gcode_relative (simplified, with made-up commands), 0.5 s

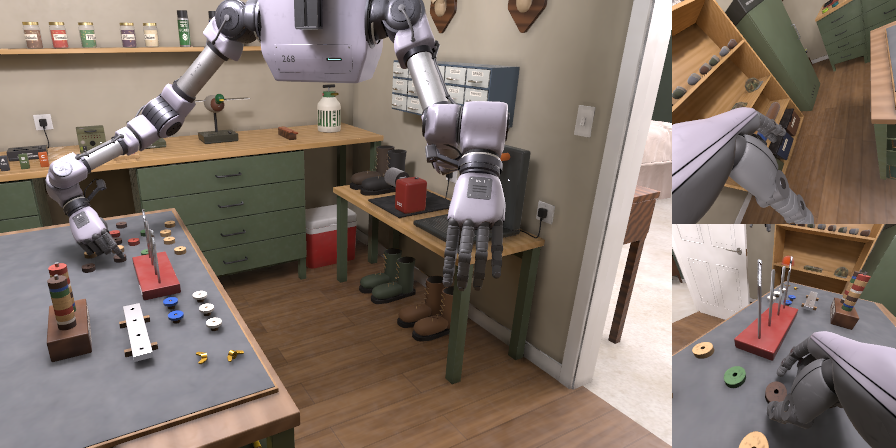R 337 -478 40, -33 27 -90, 70 72 -4, 22, tips 15 21 125, 23 72 126, 5 44 74, -11 40 66, -27 38 60. L 592 425 254, 0 0 -100, -100 0 0, 96, tips 15 12 123, 26 -105 124, 5 -106 125, -16 -106 122, -40 -102 103. Base. Camera 1306 455 584, -89 -29 -36, -31 95 0

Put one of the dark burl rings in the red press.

T1 G91 G1 X1.5 Y0.8 Z-12.1 A0.0 B0.0 C0.0 S0.0
T1 M100 (thumb) -0.1 8.0 -1.4
T1 M100 (index) -0.7 -8.9 -1.3
T1 M100 (ring) 0.0 0.0 -1.2
